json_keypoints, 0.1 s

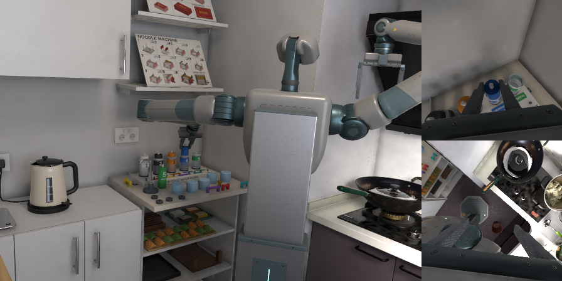R 176 -329 569, 0 0 -100, -13 -99 0, 128. L 684 578 173, 58 36 -73, 53 -85 0, 41. Base. Camera -1409 -33 651, 96 21 -19, 23 -97 6
{"right": {"points": [176.6, -328.4, 688.7, 185.7, -255.3, 568.5, 166.5, -402.0, 568.9]}, "left": {"points": [614.9, 534.8, 260.9, 700.7, 552.2, 173.2, 668.1, 604.3, 173.3]}, "base": [0.0, 0.0, 0.000]}

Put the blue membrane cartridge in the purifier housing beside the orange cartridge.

{"right": {"points": [176.3, -328.4, 688.7, 185.4, -255.3, 568.5, 166.2, -402.1, 568.9]}, "left": {"points": [614.0, 534.2, 235.3, 696.1, 557.8, 147.8, 671.4, 597.3, 147.7]}}
